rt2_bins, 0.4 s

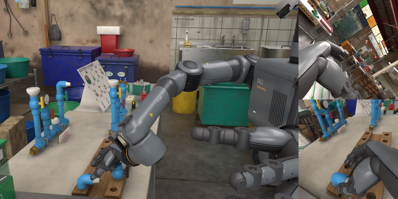R 675 36 47, 72 -2 -70, -2 -100 1, 45, tips 17 16 124, 26 77 125, 6 77 125, -13 40 67. L 495 503 344, 100 0 7, 0 -100 1, 96, tips 17 13 122, 29 -106 123, 6 -107 125, -18 -107 121. Base. Camera 595 738 479, -11 -95 -29, -99 10 2

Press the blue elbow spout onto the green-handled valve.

0 145 127 111 128 126 130 173 128 132 128 127 121 128 128 120 128 128 128 128 128 128 128 128 128 128 0 128 128 128 128 128 128 128 128 128 128 128 128 128 128 128
